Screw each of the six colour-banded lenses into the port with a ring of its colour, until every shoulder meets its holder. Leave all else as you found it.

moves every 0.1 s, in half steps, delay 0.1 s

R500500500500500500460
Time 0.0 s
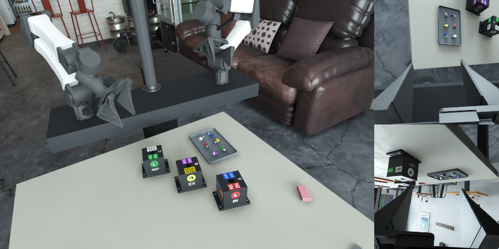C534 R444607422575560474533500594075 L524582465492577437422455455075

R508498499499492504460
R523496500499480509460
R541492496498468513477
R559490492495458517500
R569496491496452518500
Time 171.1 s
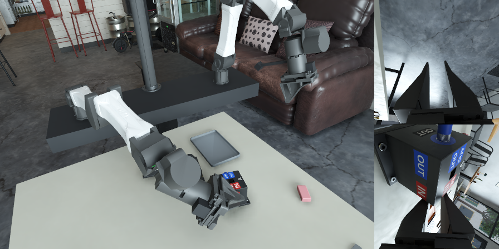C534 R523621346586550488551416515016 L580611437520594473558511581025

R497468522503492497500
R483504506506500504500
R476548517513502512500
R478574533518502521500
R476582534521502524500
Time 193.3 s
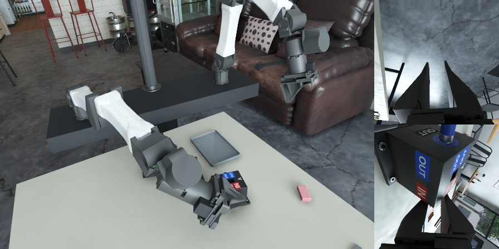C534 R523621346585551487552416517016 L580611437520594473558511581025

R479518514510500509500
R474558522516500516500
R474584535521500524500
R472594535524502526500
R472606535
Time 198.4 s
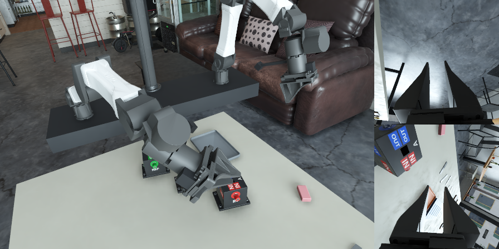C534 R519602346578558477557419488024 L580611437520594473558511581025

R506498498533554503500
R504514499523542500500
R504518501512524498500
R504504499501512497500
R503492497497504497500
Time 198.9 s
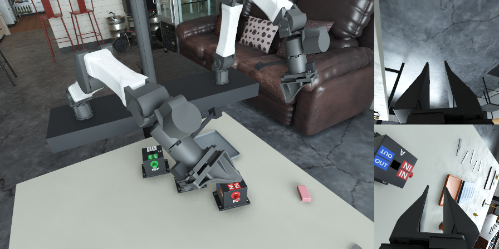C534 R520604344563568463546429446024 L580611437520594473558511581025

hold
hold
hold
R486480522494494508500
R470476547491486518500
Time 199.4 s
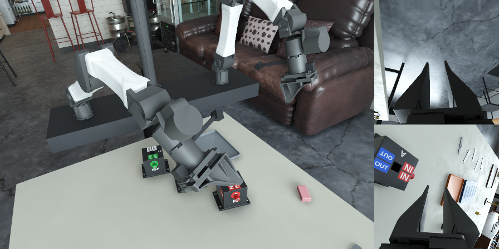C534 R520604344563568462545429447024 L580611437520594473558511581025

R450468570490478527500
R442462582488474532500
R432466590488470534500
R428472591488470534536
R423478588490470533500
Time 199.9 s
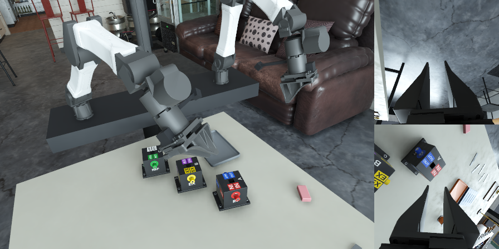C534 R504596365550580469574441467028 L580611437520594473558511581025

R420480587492470532500
R416478587492468532500
R413474585492468532500
R411474584493468530500
R411478578495468527500
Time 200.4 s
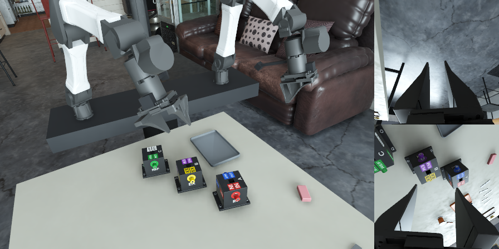C534 R486592384536590474591460490060 L580611437520594473558511581025

R417482567496470525500
R435486550496478520500
R460492531498486511500
hold
R495498504
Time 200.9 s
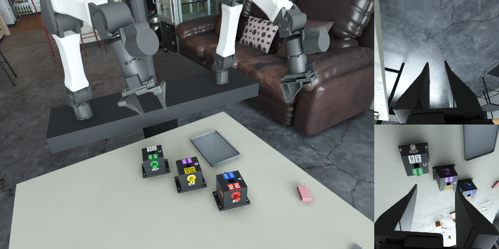C534 R471589396526594478596475509060 L580611437520594473558511581025

hold
hold
hold
hold
hold
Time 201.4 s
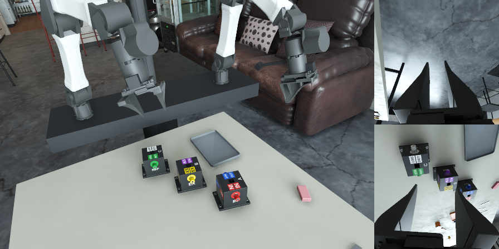C534 R471589397526594478596475509060 L580611437520594473558511581025

hold
hold
hold
hold
hold
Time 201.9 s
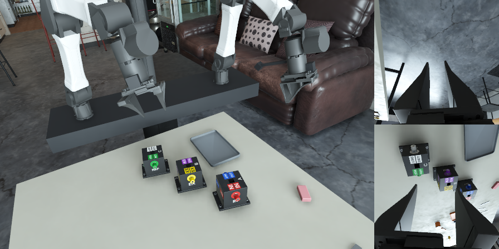C534 R471589397526594478596475509060 L580611437520594473558511581025

done
